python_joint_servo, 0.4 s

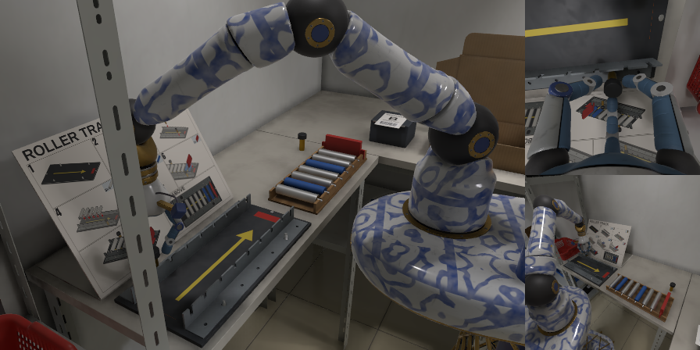R joints -29 49 -12 76 14 56 -27, 582 214 65, -1 4 -100, 77 64 2, 34, tips 0 -25 147, 22 12 146, -22 12 146. Torso joints 509. Base. Camera 186 778 562, 26 -85 -46, -96 -29 -2
arm.servo_j([-0.500, 0.847, -0.212, 1.330, 0.240, 0.986, -0.474])
arm.gripper.move(0.034)
arm.move_thumb(0.000, -0.025, 0.147)
arm.move_index(0.022, 0.012, 0.146)
arm.move_middle(-0.022, 0.012, 0.146)
torso.move(0.509)
base.move(0.000, 0.000, 0.000)

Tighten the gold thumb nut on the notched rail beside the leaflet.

arm.servo_j([-0.380, 0.839, -0.014, 1.328, 0.064, 0.974, -1.215])
arm.move_thumb(0.000, -0.026, 0.147)
arm.move_index(0.021, 0.012, 0.146)
arm.move_middle(-0.022, 0.012, 0.147)
